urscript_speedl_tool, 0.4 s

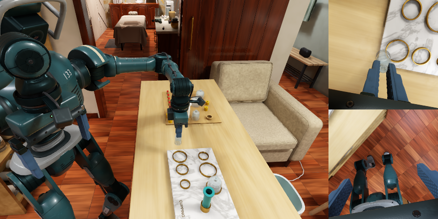R -215 306 286, 0 100 0, -48 0 -88, 110. L 59 511 578, 1 100 1, 7 1 -100, 13. Base. Camera 637, 0 57 82, 100 0 0

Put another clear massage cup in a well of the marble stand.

speedl(in_tool([0.000, 0.000, 0.000, 0.00, 0.00, 0.00]), a=5) # right
rq_move(0) # right
speedl(in_tool([0.008, 0.227, 0.020, 0.01, 0.01, 0.15]), a=5) # left
rq_move(236) # left
set_base([0.000, 0.000, 0.000])
